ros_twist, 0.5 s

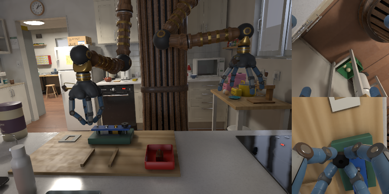R 558 -378 968, 0 0 -100, -47 88 0, 25, tips 0 -22 178, 23 0 178, 0 22 178, -21 0 177. L 338 381 1044, 0 0 -100, 0 -100 0, 195, tips 0 110 179, 110 0 179, 0 -110 179, -110 0 179. Camera 1289 -91 1231, -97 -4 -22, -3 100 -5

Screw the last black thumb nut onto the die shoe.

right_twist: {linear: {x: -0.050, y: 0.045, z: -0.023}, angular: {x: 0.01, y: 0.00, z: 0.89}}
right_gripper: {position: 0.010}
right_thumb: {thumb_x: 0.000, thumb_y: 0.000, thumb_z: 0.000}
right_index: {index_x: 0.000, index_y: 0.000, index_z: 0.000}
right_middle: {middle_x: 0.000, middle_y: 0.000, middle_z: 0.000}
right_ring: {ring_x: 0.000, ring_y: 0.000, ring_z: 0.000}
left_twist: {linear: {x: 0.000, y: 0.001, z: 0.000}, angular: {x: 0.00, y: 0.00, z: 0.00}}
left_gripper: {position: 0.195}
left_thumb: {thumb_x: 0.000, thumb_y: 0.000, thumb_z: 0.000}
left_index: {index_x: 0.000, index_y: 0.000, index_z: 0.000}
left_middle: {middle_x: 0.000, middle_y: 0.000, middle_z: 0.000}
left_ring: {ring_x: 0.000, ring_y: 0.000, ring_z: 0.000}
